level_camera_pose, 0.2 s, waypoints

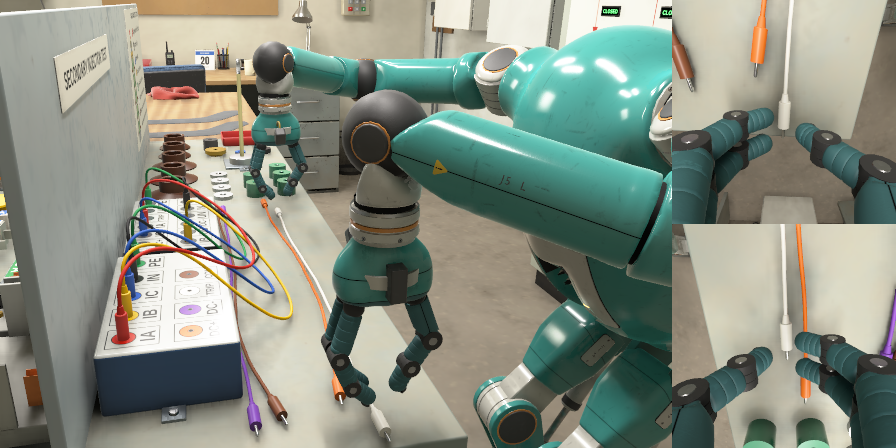R -106 335 1106, 2 100 0, -97 2 -24, 17, tips 0 -18 145, 12 16 147, -12 16 147. L 46 335 486, 2 100 0, 97 -2 25, 17, tips 0 18 145, 12 -16 147, -12 -16 147. Base. Camera 1189, 0 34 94, 100 -1 0
R473584526502600500403502476017t500500500i500500500m500500500 L511584372502600500597498525017t500500500i500500500m500500500 B500500500

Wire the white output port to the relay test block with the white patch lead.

R473584526502600501403502476017i500501500m500501500
